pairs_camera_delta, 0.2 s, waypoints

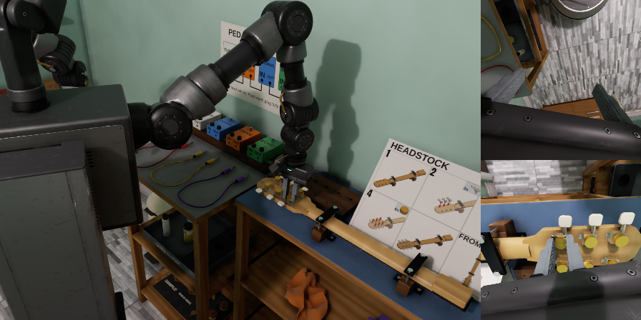R 153 109 1225, -3 85 53, -83 -32 46, 18. L -497 -75 1255, -3 85 53, -94 15 -30, 110. Base. Camera 829, 3 -85 -53

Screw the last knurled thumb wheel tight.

R: position x=+0 y=+0 z=+0 rotation rx=+0.0 ry=-0.1 rz=+0.0 grip=+13 | L: position x=+0 y=+0 z=+0 | base forward=+0 left=+0 turn_left=+0.0
